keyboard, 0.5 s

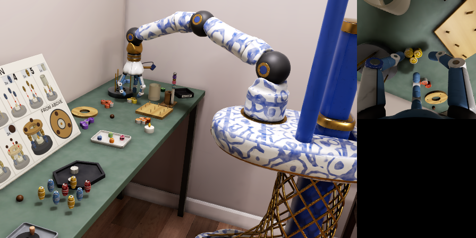R -148 576 1630, 1 100 1, -13 1 -99, 58, tips 0 -37 147, 32 18 147, -32 18 147. Base. Camera 1405, 4 39 92, 99 -10 0

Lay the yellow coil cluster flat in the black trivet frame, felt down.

> f7 w5
